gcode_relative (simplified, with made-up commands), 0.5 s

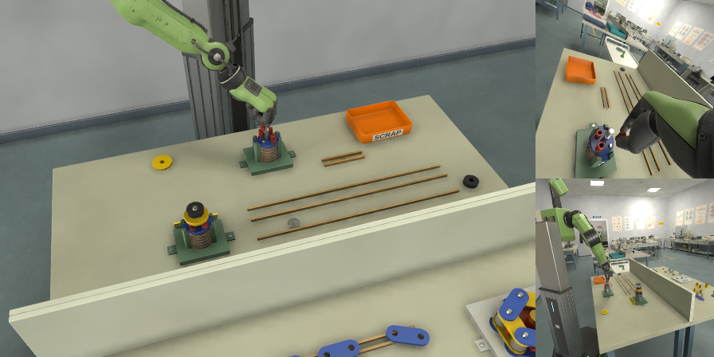R 190 -315 951, 0 9 -100, 100 8 0, 2, tips 15 35 125, 16 58 126, 7 45 65, -10 42 57. Base. Camera 624 -1176 1749, -31 62 -72, 90 43 -1

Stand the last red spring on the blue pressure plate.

G91 G1 X0.3 Y-0.6 Z-35.1 A0.6 B-0.6 C-9.7 S0.0
